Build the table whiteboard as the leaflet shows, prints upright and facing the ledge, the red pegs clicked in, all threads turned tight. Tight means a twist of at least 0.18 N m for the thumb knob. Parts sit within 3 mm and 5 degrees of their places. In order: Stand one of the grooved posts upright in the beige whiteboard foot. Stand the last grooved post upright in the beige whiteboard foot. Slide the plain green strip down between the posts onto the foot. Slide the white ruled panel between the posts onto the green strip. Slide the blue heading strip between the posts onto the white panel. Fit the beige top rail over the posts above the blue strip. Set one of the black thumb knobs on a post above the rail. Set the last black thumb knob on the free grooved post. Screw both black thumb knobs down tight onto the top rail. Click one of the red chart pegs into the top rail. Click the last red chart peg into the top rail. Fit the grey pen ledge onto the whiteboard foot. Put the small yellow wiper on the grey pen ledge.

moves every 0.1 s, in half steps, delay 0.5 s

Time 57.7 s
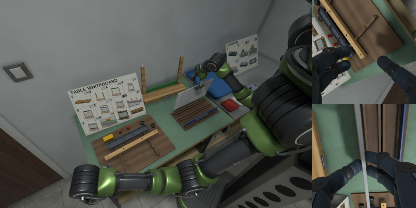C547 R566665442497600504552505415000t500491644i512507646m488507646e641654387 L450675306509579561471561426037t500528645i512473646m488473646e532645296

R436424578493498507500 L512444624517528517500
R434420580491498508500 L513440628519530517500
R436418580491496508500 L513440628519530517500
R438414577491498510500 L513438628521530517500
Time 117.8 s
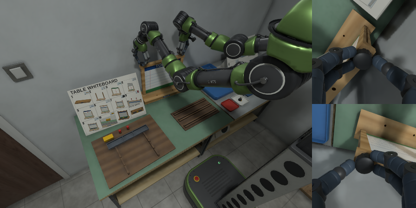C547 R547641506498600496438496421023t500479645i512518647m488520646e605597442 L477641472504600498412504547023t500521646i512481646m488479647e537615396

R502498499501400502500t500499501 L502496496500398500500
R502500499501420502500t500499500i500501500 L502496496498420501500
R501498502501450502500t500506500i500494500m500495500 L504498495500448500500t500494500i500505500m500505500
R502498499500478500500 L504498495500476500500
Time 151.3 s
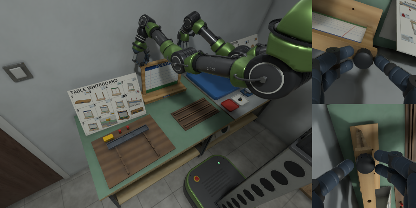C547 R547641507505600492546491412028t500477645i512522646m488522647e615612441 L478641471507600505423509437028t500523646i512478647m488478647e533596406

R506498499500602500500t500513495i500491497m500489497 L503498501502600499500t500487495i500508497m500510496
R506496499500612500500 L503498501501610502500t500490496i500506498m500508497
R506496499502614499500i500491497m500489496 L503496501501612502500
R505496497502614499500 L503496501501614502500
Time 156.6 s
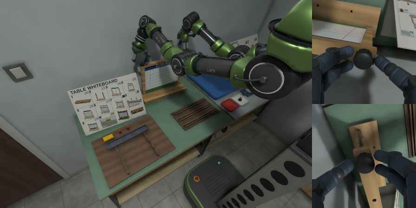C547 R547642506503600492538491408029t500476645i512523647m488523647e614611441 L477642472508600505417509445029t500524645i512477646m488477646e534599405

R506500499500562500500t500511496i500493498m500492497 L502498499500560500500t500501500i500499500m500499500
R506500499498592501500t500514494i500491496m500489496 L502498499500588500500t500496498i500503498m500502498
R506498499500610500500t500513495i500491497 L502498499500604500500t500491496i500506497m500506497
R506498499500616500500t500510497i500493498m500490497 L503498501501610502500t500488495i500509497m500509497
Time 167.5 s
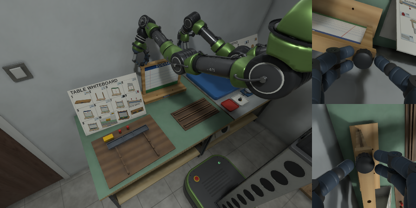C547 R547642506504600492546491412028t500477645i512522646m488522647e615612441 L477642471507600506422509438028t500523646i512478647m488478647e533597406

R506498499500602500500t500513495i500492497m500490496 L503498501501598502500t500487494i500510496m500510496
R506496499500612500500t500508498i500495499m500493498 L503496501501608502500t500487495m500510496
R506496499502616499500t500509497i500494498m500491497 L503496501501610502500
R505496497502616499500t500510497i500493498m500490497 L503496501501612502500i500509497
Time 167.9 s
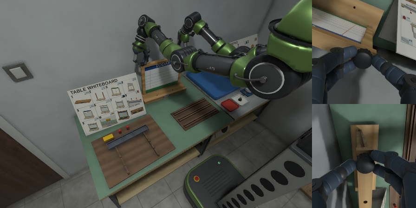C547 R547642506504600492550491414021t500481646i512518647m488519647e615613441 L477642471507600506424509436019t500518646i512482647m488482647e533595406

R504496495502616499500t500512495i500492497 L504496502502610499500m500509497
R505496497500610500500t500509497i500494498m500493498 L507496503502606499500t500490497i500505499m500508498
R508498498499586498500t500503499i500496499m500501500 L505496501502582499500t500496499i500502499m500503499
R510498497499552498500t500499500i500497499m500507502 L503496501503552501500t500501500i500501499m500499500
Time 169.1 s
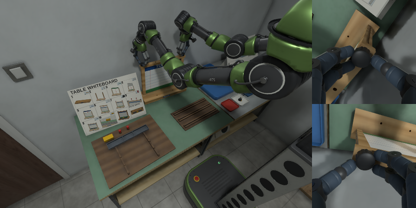C547 R547642506494600494434491425024t500480645i512522647m488520646e607599443 L477642472507600495417509554023t500519645i512479647m488480646e535612397

R502498499501406502500 L503498498500458500500i500499500
R502498499501430502500 L503498498498470501500
R502498499501460502500 L503496498498482501500
hold
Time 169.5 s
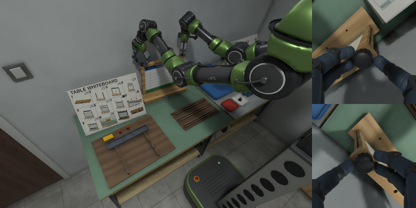C547 R547642506499600491492491401028t500477645i512522646m488523646e611608441 L477642472509600498404509528027t500523645i512478646m488478646e535610399

L502498496
hold
hold
Rt500507500i500492500m500492500 L501498497t500492500i500508500m500508500
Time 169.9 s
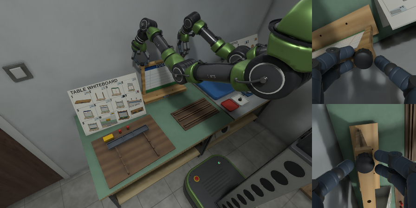C547 R547642506504600492547491412029t500476645i512523646m488523646e615612441 L477642472509600500400509502029t500524645i512477646m488477647e535608401

R504498500t500502500i500498500m500498500 L501498497501502502500t500497499i500502499m500502499
Rt500512496i500491497m500490497 Lt500487496i500510497m500510497
R504498500502502499500t500499500i500500501m500495500 Lt500501500i500500501m500505500
R503498498t500500501i500499500m500499500 L502498496500504500500t500498500i500502500m500502500
R503498498500510500500t500511496i500491497m500491497 L502496496500510500500t500487495i500511496m500511496
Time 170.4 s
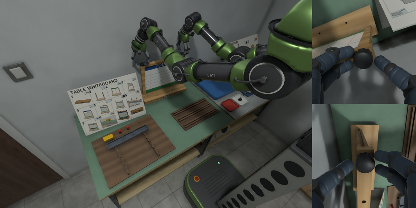C547 R547642506504600492553491416029t500476645i512523646m488523646e616613441 L477642472509600500400509499029t500524645i512477646m488477647e535607401

R505498497500536500500t500522490i500484493m500485493 L503498498500538500500t500475488i500520492m500518492
R506498499500568500500t500517492i500487495m500487495 L503498501500568500500t500481491i500515494m500515494
R506496499500594500500t500518492i500486495m500485494 L503496501500592500500t500482492i500516494m500516494
R506496499500600500500t500514494i500488496m500487495 L503496501503598501500t500486495i500512496m500512496
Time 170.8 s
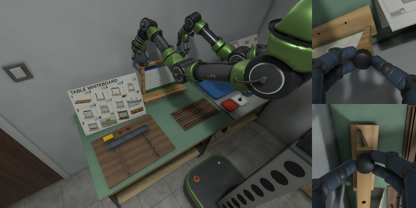C547 R547642507504600492553491416019t500481644i512518646m488518646e616613441 L477642472508600500400508500019t500518644i512481646m488482646e535607401

R504496500502576499500t500505499i500496499m500496499 L503496501503574501500t500495499i500504499m500504499
R504496500502544499500t500499500i500501500m500501500 L503496501503544501500t500501500i500499500m500499500
Rt500498500i500502500m500502500 Lt500502500i500498500m500498500
R504498500500498500500t500497500i500503500m500503500 L503498498500498500500t500503500i500497500m500497500
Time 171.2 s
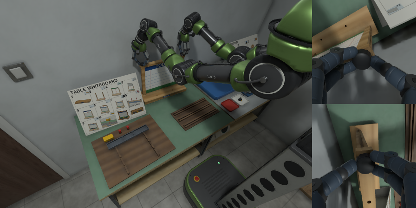C547 R547642506504600492538491408017t500483644i512517645m488517646e615612441 L477642472509600498402509517016t500516644i512483646m488483646e535609400

R502498499500464500500t500497500i500504500m500503500 L502498496500464500500t500503500i500496500m500496500
R501498497500430500500t500494501i500506500m500505500 L502498496500428500500t500506500i500495500m500494500
R499498498500402500500 L502496496500402500500
R501498497501396502500 L502496496500396500500t500504501
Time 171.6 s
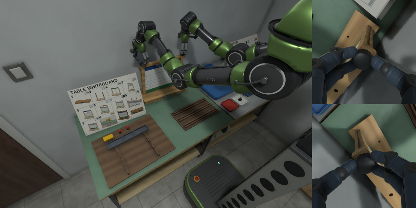C547 R548642506500600491494491401019t500482644i512518646m488518646e611609441 L477642472507600495419508558018t500518644i512482646m488482646e535612397

R500498500501424502500i500502501 L502496496498424501500t500502501
R503498501501458502500 L502498496498458501500
R502498499 Lt500501500
Lt500501500
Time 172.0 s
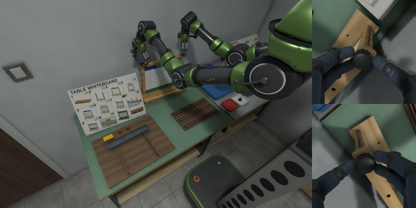C547 R548642506501600491508491401027t500478644i512522646m488522646e612610441 L477642472508600497412509546027t500522644i512478646m488478646e535612397

hold
hold
hold
hold
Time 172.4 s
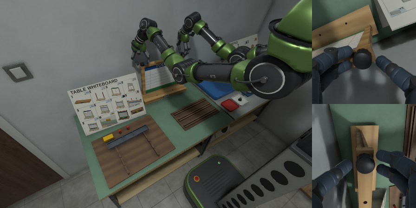C547 R547642507505600493552491415034t500474645i512526647m488525646e615613441 L477642472509600500400509501034t500526645i512475646m488475646e535607401

L503498501
hold
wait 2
Rt500503501i500495500m500496500 L506496499t500496500i500503500m500503500
R503500498498502501500t500511501i500487500m500488500 Lt500489500i500511500m500511500
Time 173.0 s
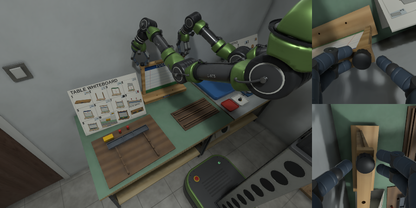C547 R547642506505600493554491416034t500474645i512526647m488525646e616613441 L477642471509600500400509499034t500527645i512475646m488475646e535607401

Rt500511500 Lt500489500m500511500
Rt500508497i500493498m500494498 Lt500497500i500502500m500502500
R503498498500504500500t500518491i500487494m500487494 L503498498501502502500t500489495i500508497m500507497
R503500498500510500500t500528485i500479490m500479490 L502498496501506502500t500478489i500517493m500516493
R503498498500536500500t500529485i500478490m500477490 L503498498500524500500t500472484i500523490m500522490
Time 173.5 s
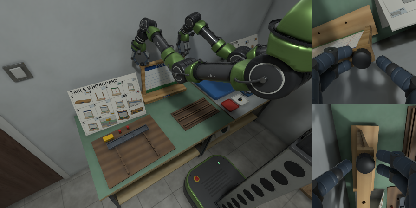C547 R547642506505600493554491416033t500475645i512525647m488525646e616613441 L477642472509600500400509499033t500526645i512476646m488475646e535607401

R503496498500566500500t500523489i500482492m500480492 L503496498500544500500t500479489i500518492m500516493
R504496500500592500500t500519492i500485494m500482494 L504494500500562500500t500479491i500519493m500517494
R504496500502598499500t500515494i500488496m500485495 L504494500501566502500t500483493i500515494m500514495
R504496500502576499500t500505498i500497499m500495498 L504494500501550502500t500494498i500505499m500505499
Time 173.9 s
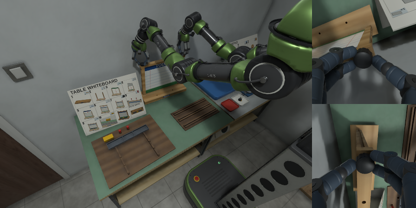C547 R547642506505600492553491416019t500482645i512517647m488518646e616613441 L477642472509600500400509499019t500519645i512482646m488482646e535607401

R503496498502546499500t500499500i500502500m500500499 L504496500500530500500t500500499i500499500m500499500
Rt500497500i500504500m500501499 L504496500500512500500t500501499i500498500m500497500
R501496497500500500500t500497500i500506500m500501499 L503496498500498500500t500501499i500496500m500496500
R499496498500464500500t500496500i500506501m500503500 L503496498500476500500t500502500i500496500m500495500
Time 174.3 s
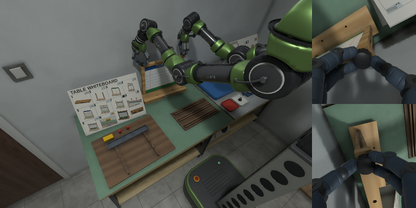C547 R548642506502600490526490404016t500484644i512515646m488518646e614611441 L477642472509600498402509519016t500516644i512483646m488484645e535610399

R499496498500430500500t500494501i500509501m500504501 L502496496500454500500t500505501i500494500m500493500
R501498497501404502500i500509501 L502498496500436500500t500507501
R501500497501398502500t500496501i500505500m500502500 L502498496500432500500t500505501m500496501
R502500499501424502500 L503498498501448502500
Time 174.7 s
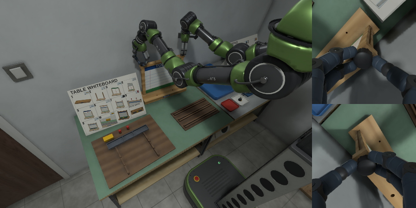C547 R548642507500600491493491401020t500481644i512515646m488521646e612609441 L477642472508600496409509540020t500519644i512481646m488483646e535611398

Lt500501501
hold
hold
hold
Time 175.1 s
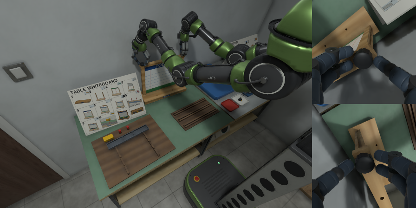C547 R547642506503600491523490403031t500476645i512524646m488524647e613611441 L477642472509600498403509521030t500524644i512476646m488476646e535609399

hold
hold
Rt500508500i500492500m500492500 L502498496499502498500t500491500i500508500m500508500
R503496501t500512500i500489500m500488500 Lt500488500i500511500m500512500
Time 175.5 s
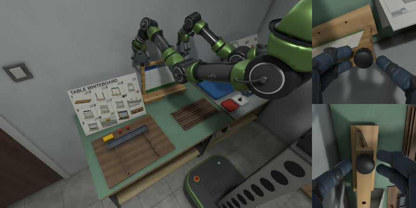C547 R547642506505600492553491416034t500474645i512526646m488525646e615613441 L477642472508600501400508498035t500527645i512475646m488474647e536607401

Ri500489500 Lt500489500i500511500m500511500
Rt500503499i500499499m500498499 L502498496500502500500t500494497i500504498m500505498
R503498498500502500500t500513493i500492496m500490495 Lt500483492i500512495m500511495
R503498498501506502500t500523487i500484492m500482491 L503500498500506500500t500473484i500520490m500519490
R503496498501524502500t500519490i500485494m500484493 L502496499500524500500t500472484i500522490m500521490
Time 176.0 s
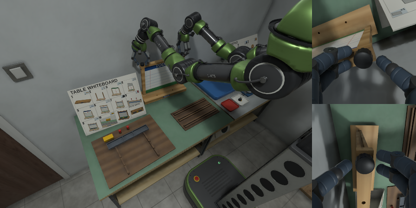C547 R547642506505600492553491416032t500475645i512525646m488524646e616613441 L477642472508600500400508499032t500525646i512476646m488476647e536607401

R503494498501546502500t500519492i500484495m500482494 L504496500500546500500t500471484i500524490m500523490
R503494498500562500500t500518492i500485495 L504496500500562500500t500471485
R503494498500566500500t500515494i500488496m500485495 L505496501502566499500t500478490i500518494m500517494
R503496498500550500500t500505498i500497499m500494498 L506496499502552499500t500492497i500507498m500505498
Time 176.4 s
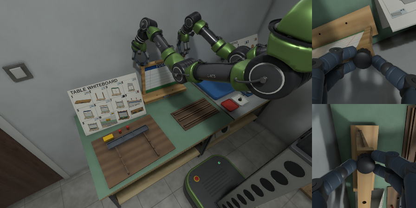C547 R547642507505600492553491416020t500482645i512519646m488519647e615613441 L477642471509600500400509500019t500518645i512481646m488482646e535607401

R503496501502530499500t500499500i500503500m500500499 L503496498502532499500t500502501i500499500m500497501
Rt500497500i500505500m500501499 Lt500504500i500498499m500496500
R502496499500500500500t500496500i500506500m500501499 L503496498500500500500t500504500i500497499m500495500
R502498499500476500500t500496500i500505500m500502500 L503498498500476500500t500504500i500496500m500495500
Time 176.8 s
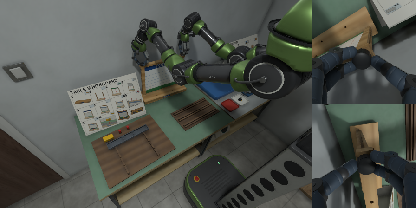C547 R547642507503600491535491407017t500484644i512516645m488520646e615612441 L477642472508600498402508519018t500518644i512482646m488484646e535609400

R501498497500454500500 L502498496500452500500t500505501i500496501m500493500
R501500497500436500500t500496501i500503501m500502501 L502498496500436500500t500504501i500496501m500495500
R502498499501432502500t500496501m500502500 L502496496500432500500t500503501
R503500498501450502500t500496501i500502501 L503496498500450500500
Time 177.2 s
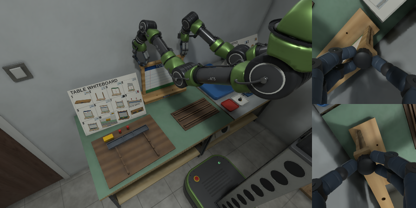C547 R548642507501600491514491401021t500482644i512518645m488522646e613610441 L477642472508600496409509541021t500519645i512481646m488482646e535611398

R503498498501472502500 Lt500501500
Rm500501500 Lt500501500
Ri500501500
hold
